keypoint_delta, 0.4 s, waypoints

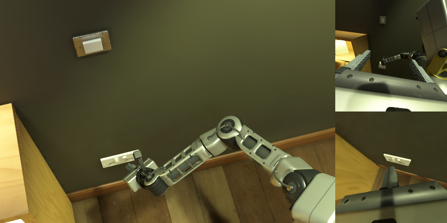R -141 1822 619, -46 73 51, 74 0 67, 0. L 230 1258 47, -39 7 92, 92 14 38, 110. Camera 2350, -1 91 41, 100 1 0

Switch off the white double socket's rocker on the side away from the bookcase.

R500538500496500497503500503 L500538500
